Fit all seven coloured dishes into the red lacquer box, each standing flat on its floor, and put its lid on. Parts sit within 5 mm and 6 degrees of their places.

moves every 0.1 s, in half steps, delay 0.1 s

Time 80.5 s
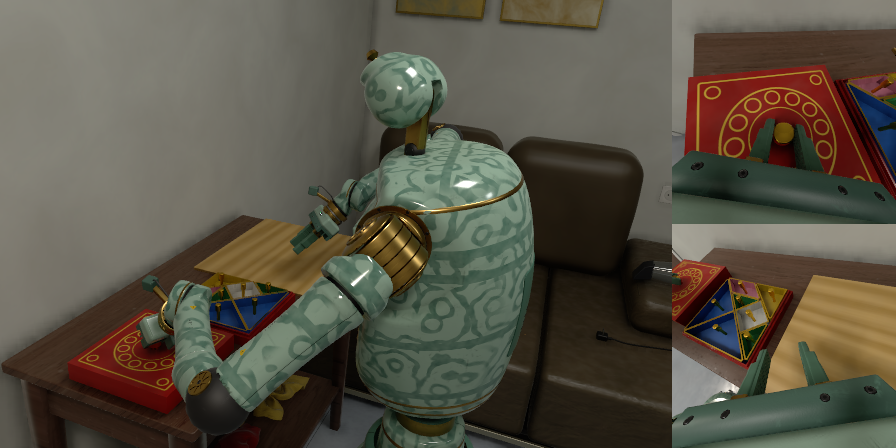C522 R479663608428567483478501598040e578590637 L413674513451571551572500569027e466636417

L518396535
L537426571501500502500
L556466607
L566488622
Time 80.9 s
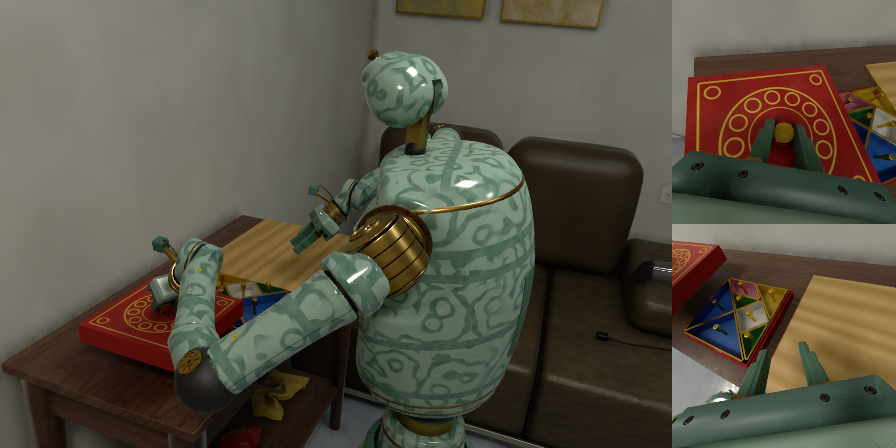C522 R479663608428567483478500598040e578590637 L419659524452571551573500569027e460632424

L566492622
L566496619e509522619
L567498618
L568502615
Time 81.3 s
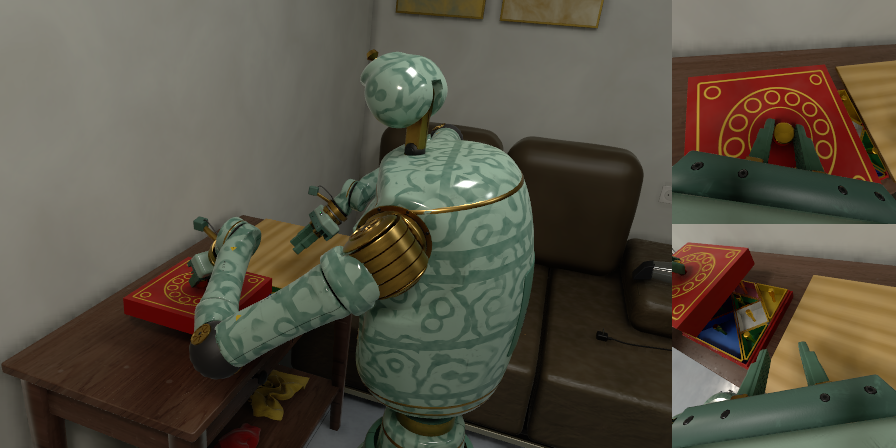C522 R479663608428567483478501598040e578590637 L434658553451571551572500569027e461638455

L561504607
L545512574
L527516543
L512512518
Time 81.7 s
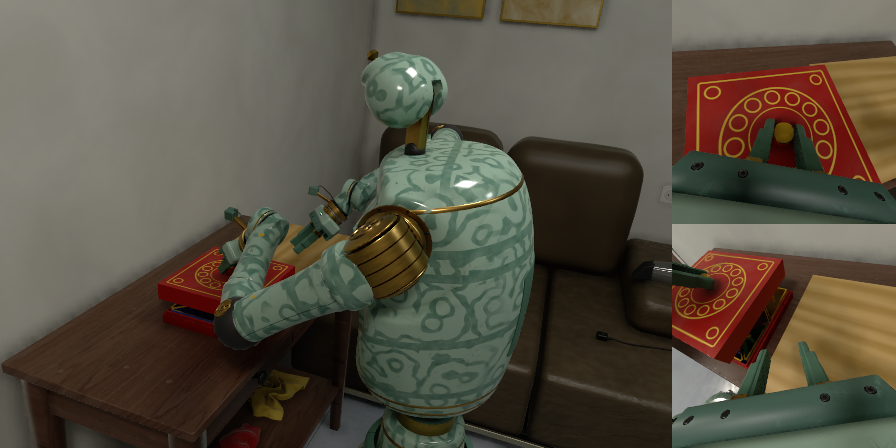C522 R479663609428567483478501598040e578590637 L443660570451571551572500569027e465638470

L508508509500500500500
hold
L501500502
hold
